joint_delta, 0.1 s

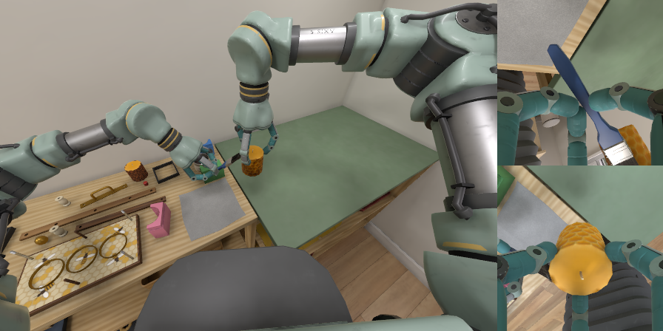R joints 117 18 -99 97 -98 105 7, 457 -39 251, 0 0 -100, -81 -59 0, 56, tips 0 -34 146, 30 18 146, -35 20 146. L joints 85 45 -79 110 -97 77 32, 468 79 158, 0 -58 -81, 99 -13 9, 7, tips 0 18 133, 8 -6 131, -3 -6 132. Torso joints 331. Base. Head -4 45. Camera 108 -4 548, 70 -5 -71, -6 -100 0

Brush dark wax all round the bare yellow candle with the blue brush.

R501500500500500501500485t501515496i478489491m520489493 L447503483498472457494493t500488493i489507491m510510490 B500500500
